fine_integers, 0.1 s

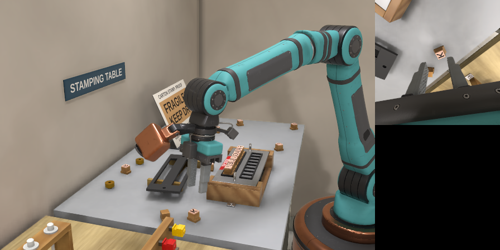R 705 516 92, 10 7 -99, -61 80 0, 37. Camera 714 1428 527, 1 -96 -29, -100 -1 -1
70487,51577,9166,-9668,28666,569,3673

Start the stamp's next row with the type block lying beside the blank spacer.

71318,52836,6760,-12255,27501,905,3673
